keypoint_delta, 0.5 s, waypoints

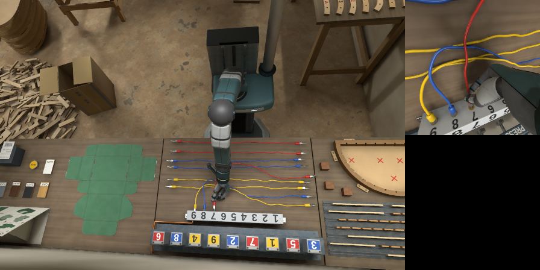R -121 1354 183, -58 43 -69, 61 79 -3, 0, tips 15 37 125, 17 54 126, 6 44 74. Base. Camera 1388, -13 92 37, 99 14 0

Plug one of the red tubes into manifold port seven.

R500499500497496499502503499t502522492i504477490m500500497
